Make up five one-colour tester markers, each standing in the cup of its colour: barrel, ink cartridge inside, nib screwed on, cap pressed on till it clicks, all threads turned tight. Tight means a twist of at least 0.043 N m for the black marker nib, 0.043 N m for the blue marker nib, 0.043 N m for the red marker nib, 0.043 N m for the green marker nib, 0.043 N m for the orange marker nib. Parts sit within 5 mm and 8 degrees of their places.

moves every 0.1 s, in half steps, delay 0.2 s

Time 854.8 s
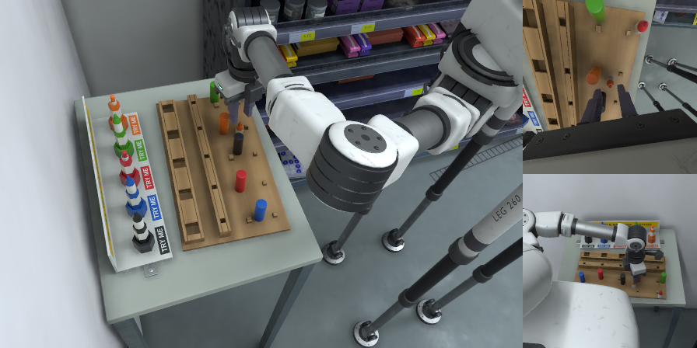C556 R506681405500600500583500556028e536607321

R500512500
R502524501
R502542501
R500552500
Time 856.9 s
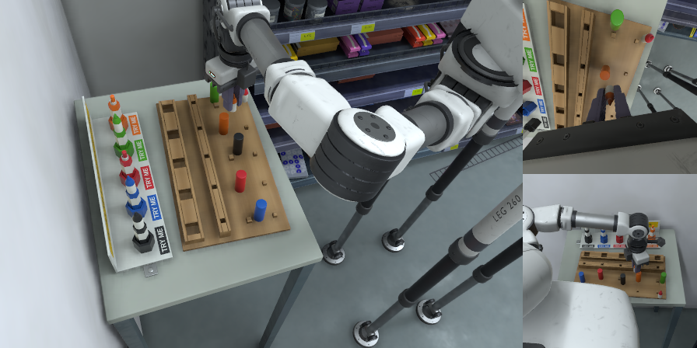C556 R498668405500600500574500567016e537602323

R406456498500484500500e471502538
R401468499500484500500e469498544
R398478499499484502500
R396492498499484502500
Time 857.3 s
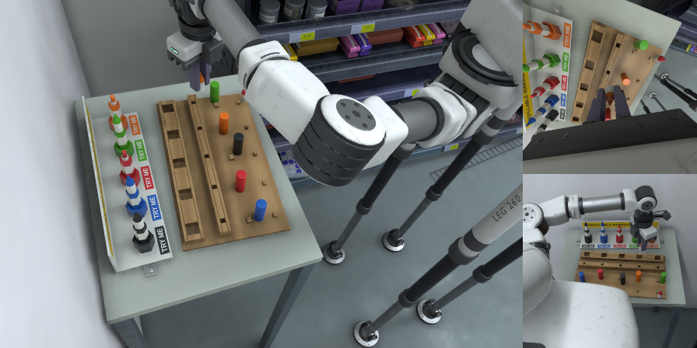C556 R479657405501600501566499575016e531604330

R395500500499484502500
R394510498499482502500
R395518500499484502500
R402526500499484502500
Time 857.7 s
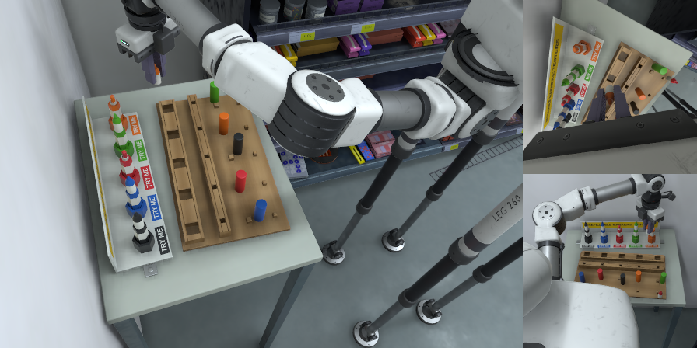C556 R457656405501600500556499583016e523606343

R412532500499486502500e473520574
R440534499500490503500
R468532500500494503500
R487524498
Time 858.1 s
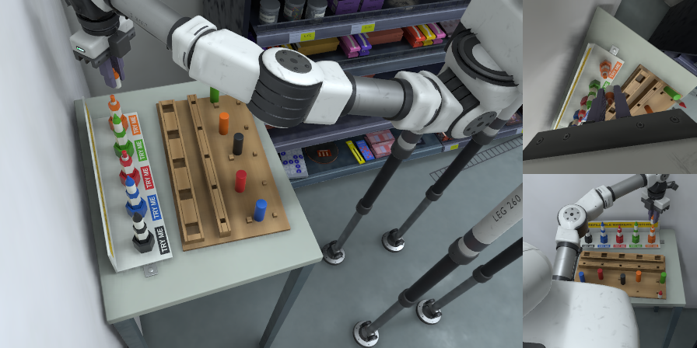C556 R440662406501600501548499588016e517611358

R496512499
R500504500
hold
hold
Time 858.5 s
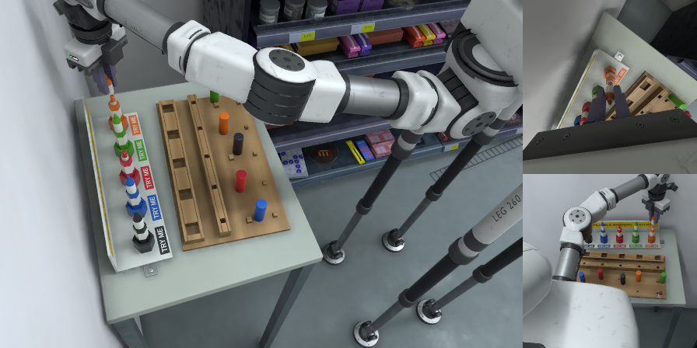C556 R438665405500600500547500588016e516612358

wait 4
R500510503
R500520503
R500528500
R500528500
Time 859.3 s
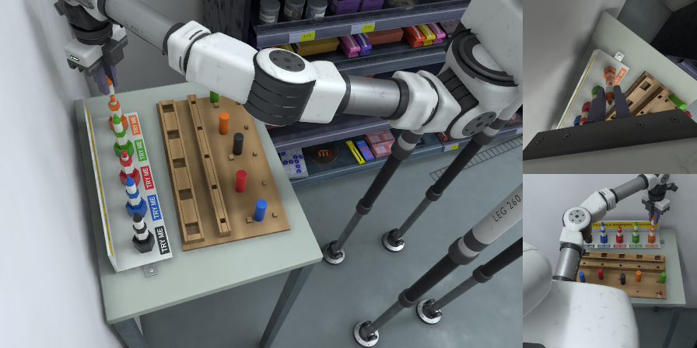C556 R439667405500600500547500589016e516613358

R500524500
R500516500
hold
hold
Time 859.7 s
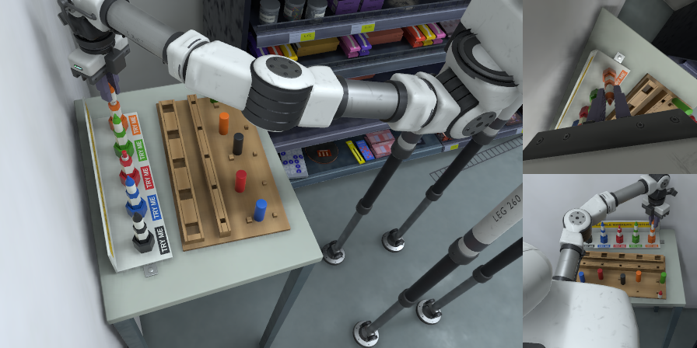C556 R439672406500600500547500589016e515615358

hold
hold
R502506497
R502506494
R502506494
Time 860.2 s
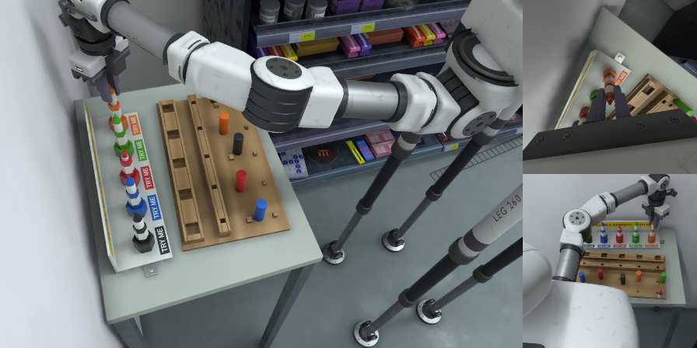C556 R439672406500600500547500589016e516615357

R502506494
hold
hold
hold
